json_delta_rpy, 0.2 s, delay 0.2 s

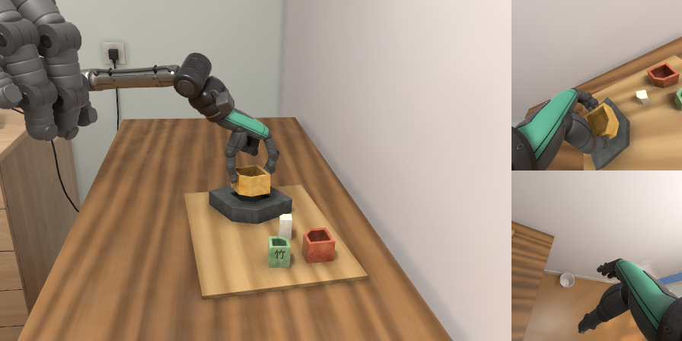R 496 32 1181, 0 0 -100, 100 0 0, 96, tips 15 -12 123, 21 106 124, 4 106 125, -13 107 122, -28 104 102. L 482 595 897, 2 -1 -100, -74 -68 -1, 52, tips 15 -11 124, 24 -78 125, 7 -78 125, -10 -43 56, -22 -41 51. Base. Camera 724 -172 1252, -27 88 -40, 95 30 3

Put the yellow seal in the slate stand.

{"left": {"position": {"x": -0.2, "y": 1.6, "z": -3.2}, "rotation": {"roll": 0.0, "pitch": 0.0, "yaw": 0.9}, "grip": 0.38, "thumb": {"thumb_x": 0.5, "thumb_y": -1.0, "thumb_z": 0.0}, "index": {"index_x": 0.5, "index_y": 1.0, "index_z": -0.1}}}
